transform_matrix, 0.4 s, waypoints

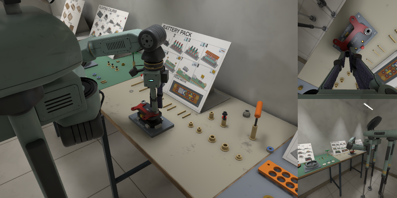R 512 40 103, 0 0 -100, 77 63 0, 10. Base. Camera 86 -554 572, 48 71 -52, 81 -58 -5
matrix: -0.633 0.774 -0.002 0.512 0.774 0.633 -0.001 0.040 0.000 -0.002 -1.000 0.103; gripper: 0.010
base: 0.000 0.000 0.000

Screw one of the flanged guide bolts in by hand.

matrix: -0.630 0.777 -0.002 0.512 0.777 0.630 -0.001 0.040 0.000 -0.002 -1.000 0.102; gripper: 0.025
